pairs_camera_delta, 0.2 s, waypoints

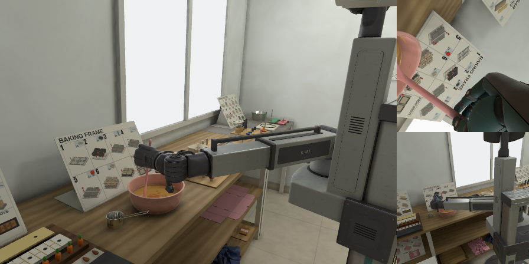R -185 87 1014, -3 -14 99, -100 -8 -4, 3, tips 16 39 122, 23 57 122, 6 57 121, -8 29 65, -16 31 56. Base. Camera 570, 4 -97 -25

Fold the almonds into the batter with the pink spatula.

position x=+34 y=+2 z=-2 rotation rx=+0.0 ry=+0.1 rz=+0.0 grip=-3 thumb thumb_x=+3 thumb_y=+20 thumb_z=-9 index index_x=-2 index_y=-10 index_z=-3 middle middle_x=+0 middle_y=-10 middle_z=-5 ring ring_x=+0 ring_y=+0 ring_z=-1 little little_x=+1 little_y=+0 little_z=+2 | base forward=+0 left=+0 turn_left=+0.0
